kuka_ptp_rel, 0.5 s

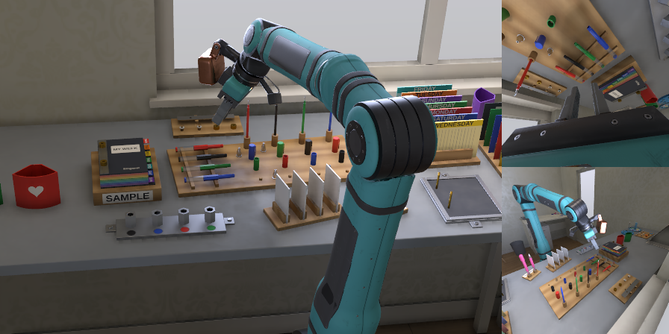R joints -29 -16 118 23 62 -57, 450 305 156, 9 45 -89, -98 21 0, 23. Camera -1189 -23 1047, 84 13 -52, 17 -98 3

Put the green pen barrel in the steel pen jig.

PTP_REL {A1 4.43, A2 3.34, A3 2.86, A4 12.03, A5 5.71, A6 -28.40}
